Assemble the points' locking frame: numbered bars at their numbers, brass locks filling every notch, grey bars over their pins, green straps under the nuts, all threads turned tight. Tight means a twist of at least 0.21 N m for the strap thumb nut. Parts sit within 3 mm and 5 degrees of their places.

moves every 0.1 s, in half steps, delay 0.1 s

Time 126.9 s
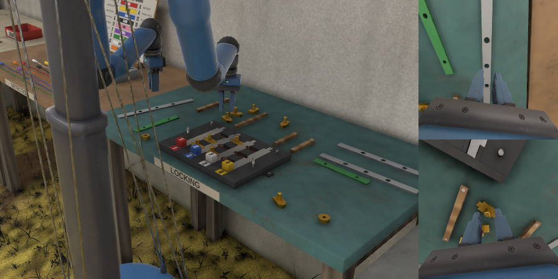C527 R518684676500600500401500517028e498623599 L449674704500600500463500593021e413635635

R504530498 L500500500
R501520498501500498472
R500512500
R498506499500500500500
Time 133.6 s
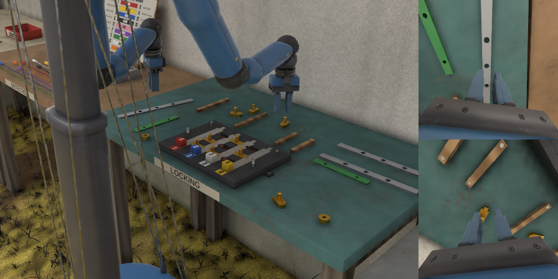C527 R566678660499600499401499485028e517620595 L449675704500600500463500593021e413635635

R519526525503498500500
R508522509
R502512501
hold
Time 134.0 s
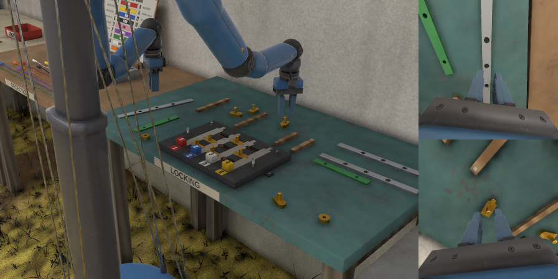C527 R570683665499600500401499484028e522614602 L449675704500600500463500593021e413635635

hold
R498520499
R498538499
R500534500
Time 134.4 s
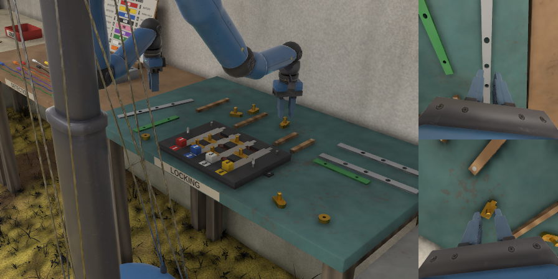C527 R569687665499600500401499484028e522614602 L449675704500600500463500593021e413635635

R500522500500500500472
R500512500
hold
R500500500
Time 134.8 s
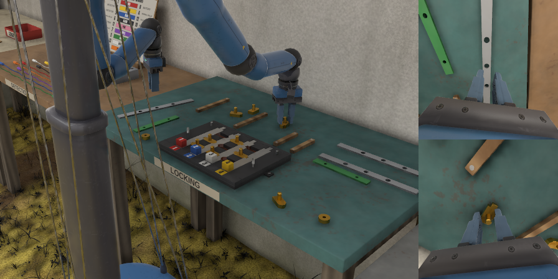C527 R570691665499600500401499484028e523612603 L449675704500600500463500593021e413635635

hold
hold
hold
hold
hold
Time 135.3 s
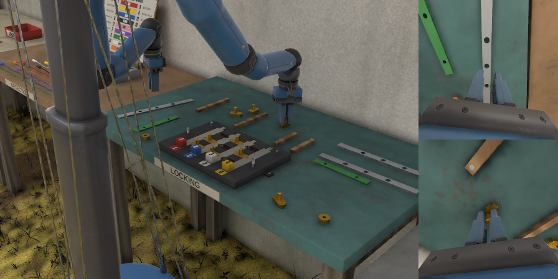C527 R570691665500600500401500484011e523612604 L449675704500600500463500593021e413635635

R498486499
R500470497
R498448496501504498500
R493434489500512500500
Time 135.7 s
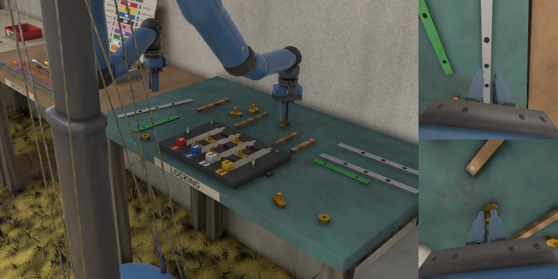C527 R569688665499600500401499484011e522613603 L449675704500600500463500593021e413635635

R481442472500528500500
R472458452500546500500
R461478431499566502500
R450494415499580502500
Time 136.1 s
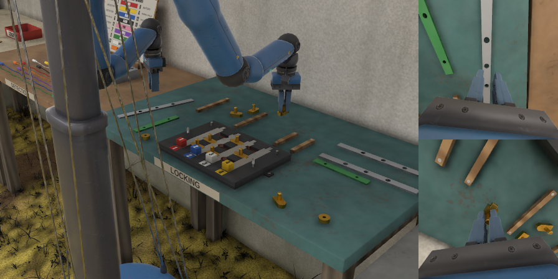C527 R566676659500600501400500505011e517620595 L449675704500600500463500593021e413635635

R442500406500588500500
R440500402500590500500
R440502399499590502500
R440502399499590502500
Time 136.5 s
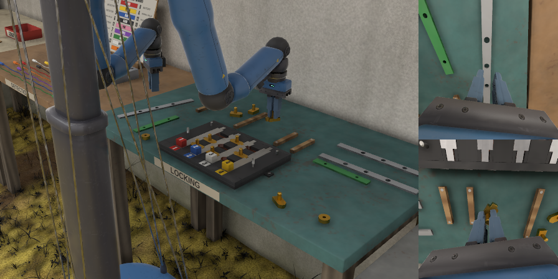C527 R554675639501600501423500564011e504631577 L449675704500600500463500593021e413635635

R442502403499588502500
R444502410499586502500
R453504424500574500500
R466508443500556500500
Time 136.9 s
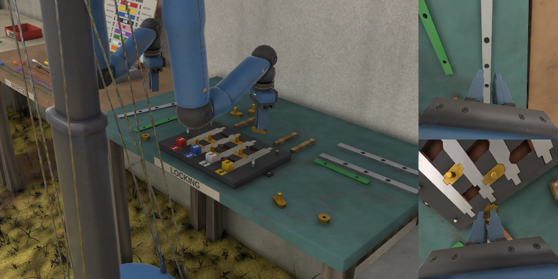C527 R541675617500600501480500598011e489635559 L449675704500600500463500593021e413635635

R480522464499536502500
R489534481499520502500
R497534495
R498524499
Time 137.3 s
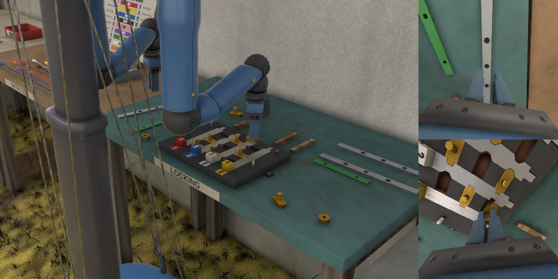C527 R536680608500600500511500599011e482635551 L449674704500600500463500593021e413635635

R500510500
hold
hold
R499504502
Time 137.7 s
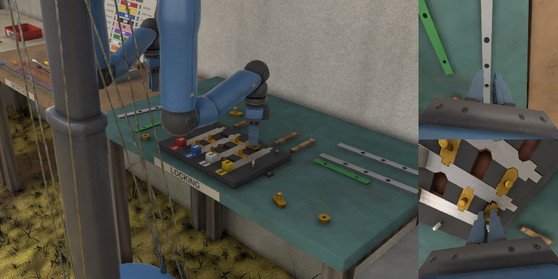C527 R536683608500600500512500599011e482635551 L449675704500600500463500593021e413635635

R499508502
R500508500
R500506500
R500506500
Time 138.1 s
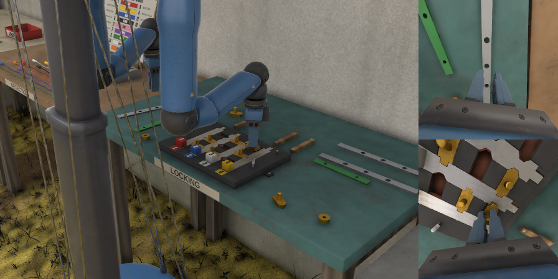C527 R536685608500600500511500599011e482635550 L449675704500600500463500593021e413635635

R498506499
R498506499
hold
R500500500500498500500
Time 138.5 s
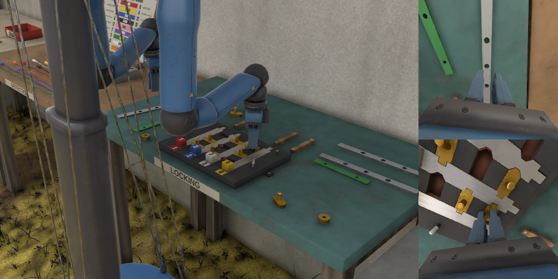C527 R536686608500600500511500599011e481635550 L449675704500600500463500593021e413635635

hold
R500498500
hold
R500504500
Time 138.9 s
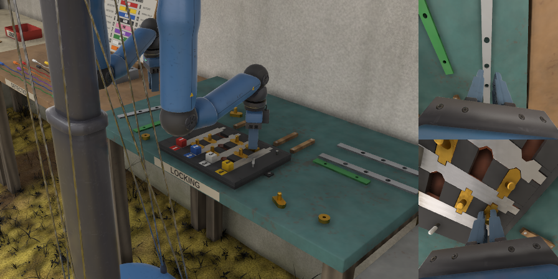C527 R536686608500600500511500599011e481635550 L449675704500600500463500593021e413635635

R500510500500500500510
R500508500
R500504500
hold
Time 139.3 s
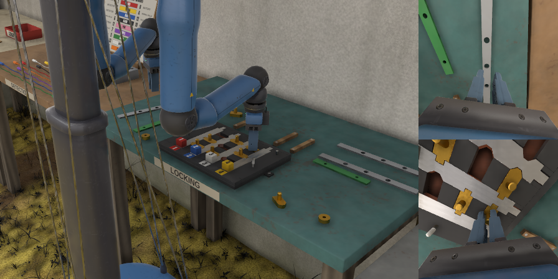C527 R536688608500600500511500599011e481635550 L449675704500600500463500593021e413635635

hold
hold
hold
hold
R500486500
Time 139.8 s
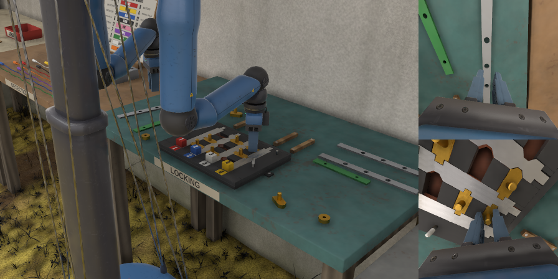C527 R536688608500600500511500599021e481635550 L449675704500600500463500593021e413635635

R499470502500500500507
R500458513
R499454527500496500500
R494466549500492500500
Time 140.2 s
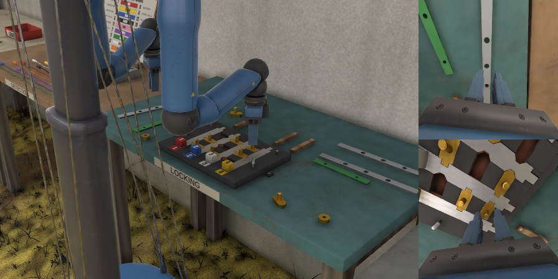C527 R536681610500600500510500599028e482635551 L449675704500600500463500593021e413635635

R489486568500490500500
R489496588500486500500
R488498605500484500500
R486500611500480500500
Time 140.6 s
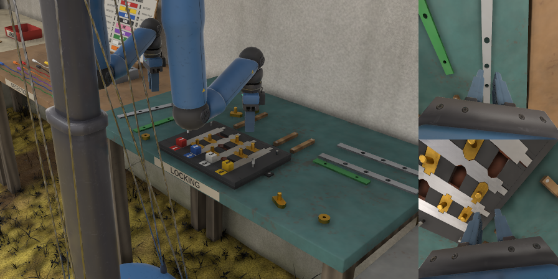C527 R534678627501600500501500600028e489635560 L449675704500600500463500593021e413635635

R486500611500476500500
R488498613502474501500
R486498614502472501500
R486500614500474500500
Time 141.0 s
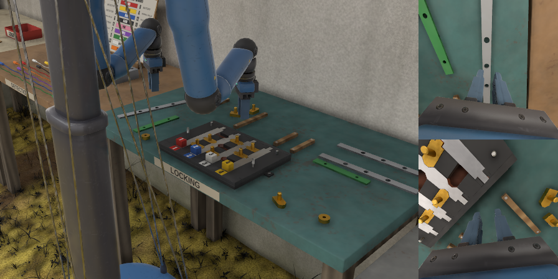C527 R530678652500600500482500598028e497632578 L449675704500600500463500593021e413635635

R488500613500478500500
R488498608502480501500
R489500598503484500500
R492512575503488500500
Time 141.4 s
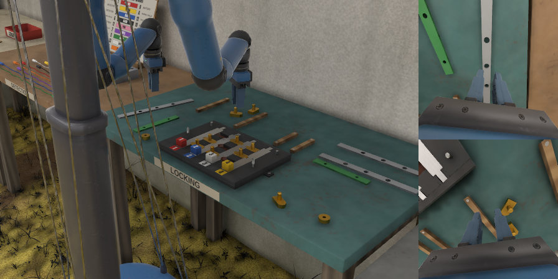C527 R527678677500600499466501594028e501623599 L449675704500600500463500593021e413635635

R493522553502492501500
R498524532
R500522513501498498500
R500514503
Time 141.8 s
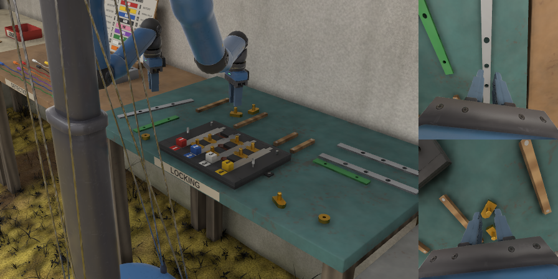C527 R526682687500600499462501592028e503614611 L449675704500600500463500593021e413635635

hold
hold
R503518500
R503534500
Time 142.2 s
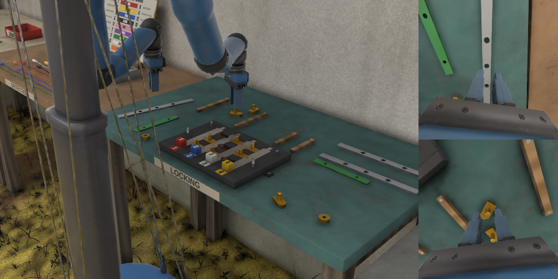C527 R526684688501600500461500592028e503614612 L449675704500600500463500593021e413635635

R503530500
R502520501502500501472
R500512500
R500506497500500500500
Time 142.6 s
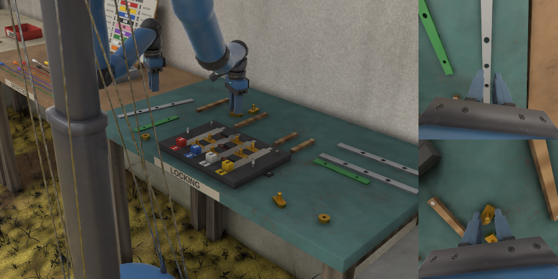C527 R526690688500600500461500592028e504612613 L449675704500600500463500593021e413635635

hold
hold
R500500500
hold
hold
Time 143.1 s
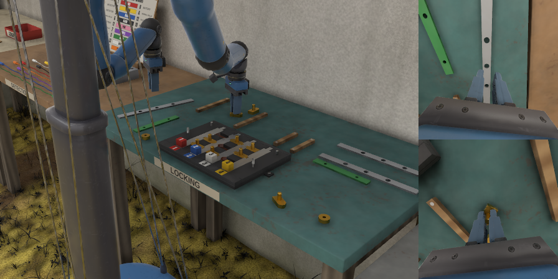C527 R526691688500600500461500592011e504612613 L449675704500600500463500593021e413635635

hold
R500486500
R498470499
R498448496500494500500
R499434489500486500500
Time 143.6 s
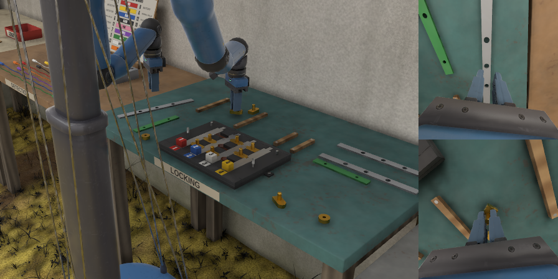C527 R526686687500600500460500592011e504613612 L449675704500600500463500593021e413635635

R495442473500470500500
R492460458500450500500
R488480437500430500500
R486494420498418499500
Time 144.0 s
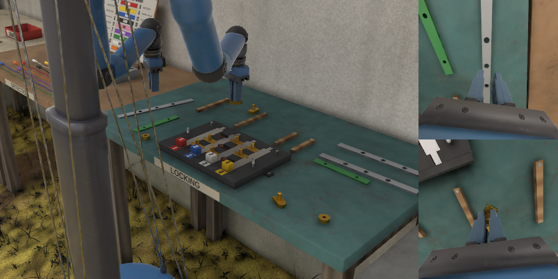C527 R525675680500600501435499576011e502619605 L449675704500600500463500593021e413635635

R485502409498412499500
R483502402500410500500
R483500400499410502500
R483500400497410500500
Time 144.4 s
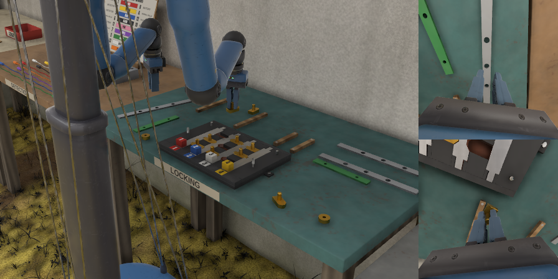C527 R522675660500600501402500518011e497629587 L449675704500600500463500593021e413635635

R483500400498408499500
R483502402500410500500
R483502402500410500500
R483500402498410499500
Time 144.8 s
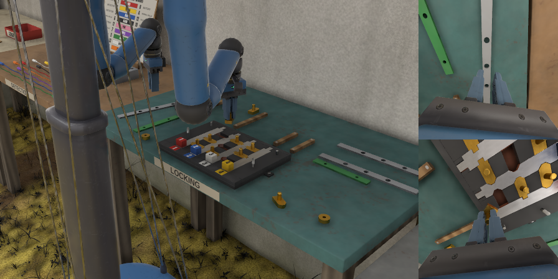C527 R518675638500600501413500451011e491634567 L449675704500600500463500593021e413635635

R484500408498410499500
R485500416500412500500
R488502432500424500500
R491508450498440499500
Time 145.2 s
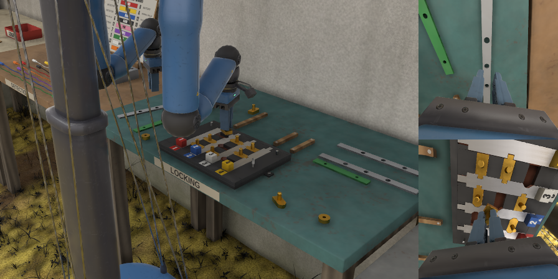C527 R515675618500600501463501407011e483635548 L449675704500600500463500593021e413635635

R495522468498462499500
R497534485500480500500
R499532494
R500524500500498500500
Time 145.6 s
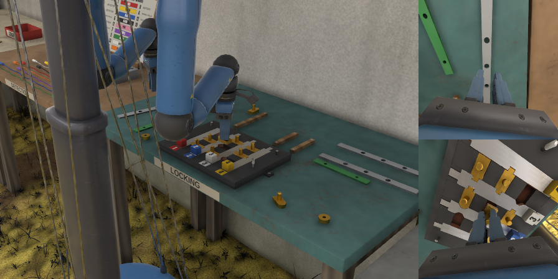C527 R514681612500600500487500401011e479634541 L449675704500600500463500593021e413635635

R500512500
hold
hold
hold
R500502500498498503500
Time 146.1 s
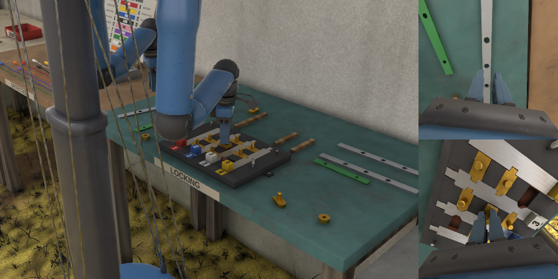C527 R514683612500600501488501401011e479634540 L449675704500600500463500593021e413635635

R500504500493498505500
R500506500
R499506502
R500508500
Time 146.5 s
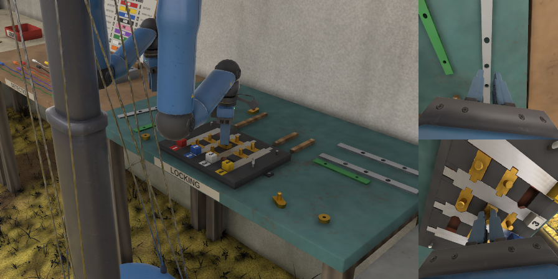C527 R514684612498600498488497401011e479634542 L449675704500600500463500593021e413635635

R500506500
R498504499
hold
hold
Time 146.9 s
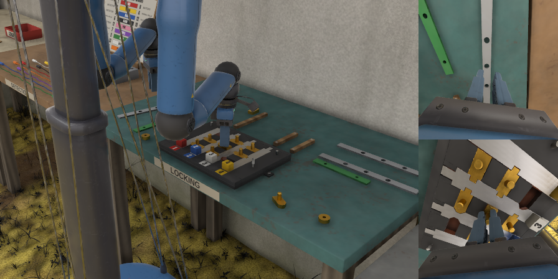C527 R514686612498600498488497401011e479634542 L449675704500600500463500593021e413635635

R500498500
hold
R500504500
R500510500500500500510
R500508500
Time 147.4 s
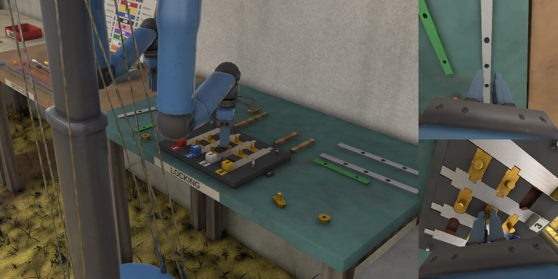C527 R514687612498600498488497401011e479634542 L449675704500600500463500593021e413635635

R500504500
hold
hold
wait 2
R500486500
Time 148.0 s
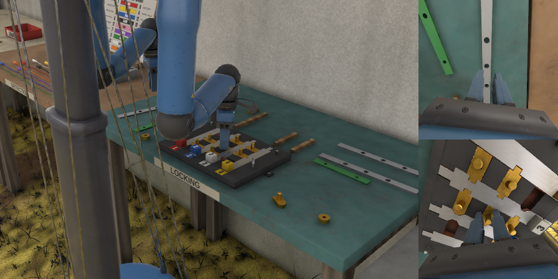C527 R514688612498600498488497401021e479634542 L449675704500600500463500593021e413635635

R500470500
R500456500
R500448500
R500462500
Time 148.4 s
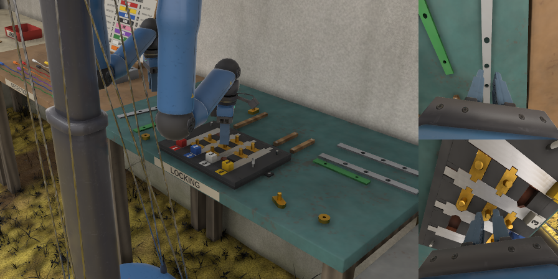C527 R514682612498600498488497401021e480634542 L449675704500600500463500593021e413635635

R500484500
R500494500
R500498500
hold
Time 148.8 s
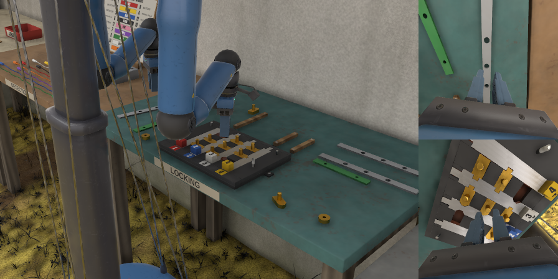C527 R514677612498600498488497401021e480634543 L449675704500600500463500593021e413635635

hold
B500497500
B500490500
B500479500
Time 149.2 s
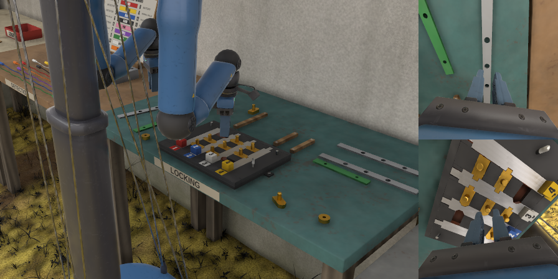C527 R514677611498600497488497401021e480634543 L450675704500600500463500593021e414635635

B500468500
B500459499
B500453499
B500449500
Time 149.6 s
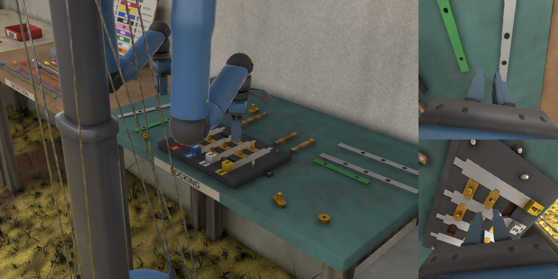C527 R524677600498600497488497401021e489634533 L460675693500600500464501593021e422635626

B500447500
B500447500
B500450499
B500455499
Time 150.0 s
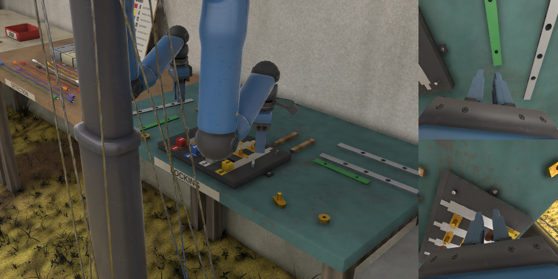C527 R541677583498600498488497401021e505634516 L477675675500600500464500593021e439635609

B500462500
B500470500
B499480500
B499491500
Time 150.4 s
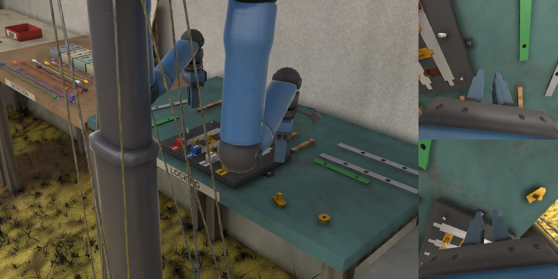C527 R552677570497600498488498401021e517634503 L488674663500600500464500593021e451635596

hold
hold
hold
hold
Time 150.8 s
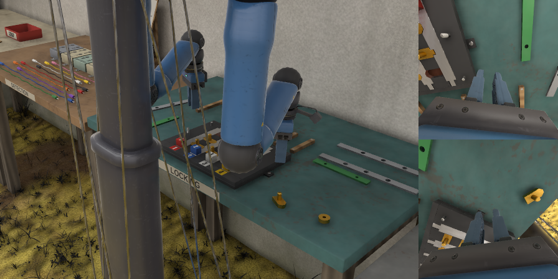C527 R552677570498600498488497401021e518634501 L488675663500600500464500593021e452635594

hold
hold
hold
hold
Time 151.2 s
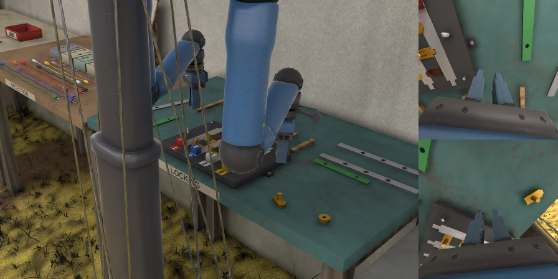C527 R553677570498600498488497401021e518634501 L489674662500600500464500593021e452635594

hold
R500504497500512500507 L488502506500496500500
R500508490500526500500 L476502511500490500500
R498504480500550500500 L454500520500482500500
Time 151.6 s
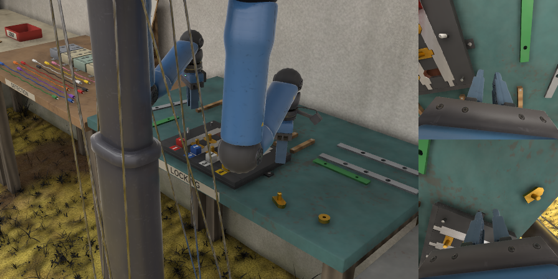C527 R552677569497600498482497402023e518634501 L486675663500600500461500592021e452635594

R497500475501572498500 L431498532500474500500
R493500467501586498500 L411498542500466500500
R492500458500594497500 L399500548502460501500
R492500448498598499500 L405500547502464501500
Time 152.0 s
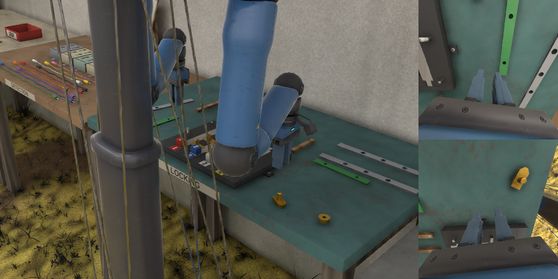C527 R551678563498600500431498427028e515633495 L470675671501600500442501582021e452635595

R494500439498600499500 L422500538499470502500
R493500438500600497500 L445500525499478502500
R493500441500598497500 L468498515502488501500
R492500448498598499500 L487498507502494501500
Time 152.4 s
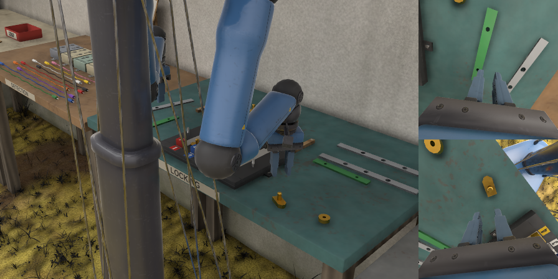C527 R550678550499600501400499495028e505629486 L455675678501600499427501568021e452635600

R494502459498594499500 L496500502
R496512469498580499500
R497522478500560500500
R497526488499536502500
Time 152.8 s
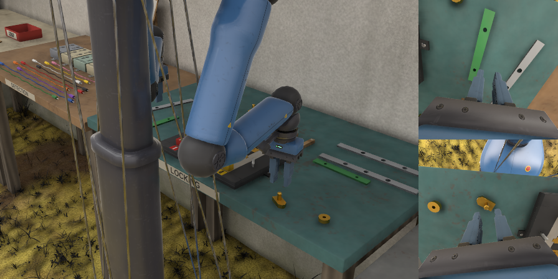C527 R549680541500600500418500558028e497624481 L453675678500600500426500567021e452635601

R498522493499516502500
R500512497500506500500
hold
hold
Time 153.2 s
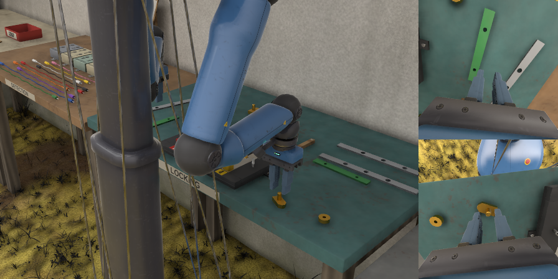C527 R548684540500600500426500568028e495624481 L454675678500600500426500567021e452635601

hold
R502518501
R502534501
R500532500
R500520500500500500472
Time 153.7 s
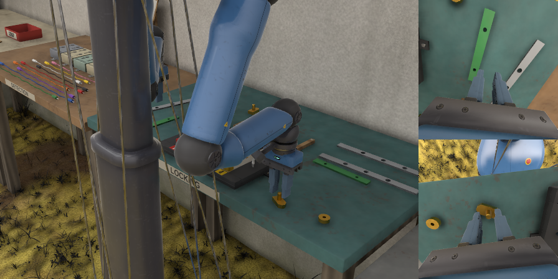C527 R549687540500600500426500567028e495624481 L454675678500600500426500567021e452635601

R500512500
R500506500
hold
hold
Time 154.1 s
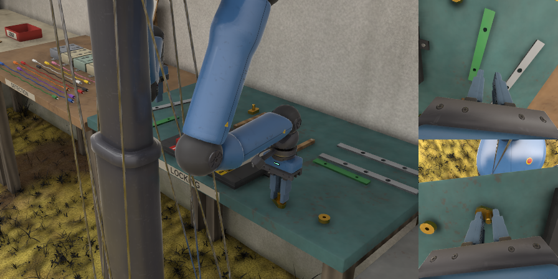C527 R549691540500600500426500567013e495624481 L454675678500600500426500567021e452635601

hold
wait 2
R500486500
R500470500500498500500
R499448502500492500500
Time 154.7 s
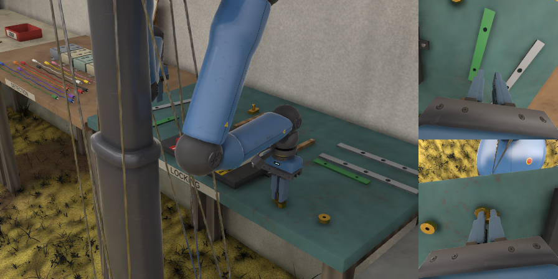C527 R549690540500600500426500567011e495624481 L454675678500600500426500567021e452635601

R498434506500484500500
R495444516500464500500
R493462525500442500500
R490480535500422500500
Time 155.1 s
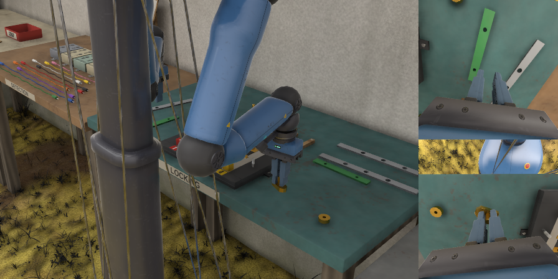C527 R548678542500600500417500555011e497624480 L454675678500600500426500567021e452635601

R485494544500410500500
R478500551500406500500
R470500558500404500500
R463500563500404500500
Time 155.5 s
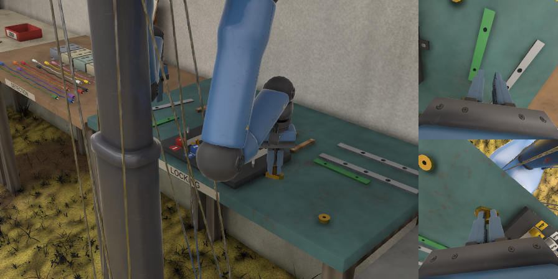C527 R544675551500600500400500492011e508627481 L454675678500600500426500567021e452635601

R461498563499406502500
R457498561499406502500
R457498558502404501500
R460498555502404501500
